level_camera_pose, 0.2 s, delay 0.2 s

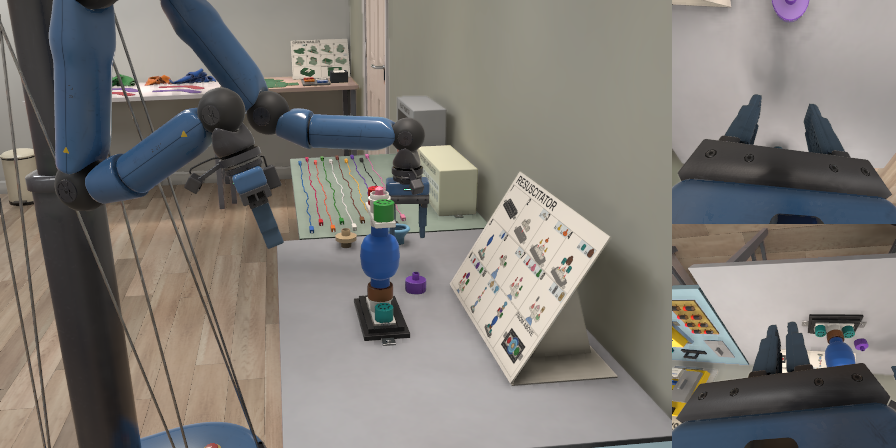R -117 392 1064, 32 94 -11, -18 17 97, 12. L 147 530 1460, 0 100 0, -100 0 6, 57. Base. Camera 623, -1 33 94, 100 3 0
R471598516532594489482517597012 L537633615500600500400500506057 B500500500

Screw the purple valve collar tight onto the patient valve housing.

B501499444
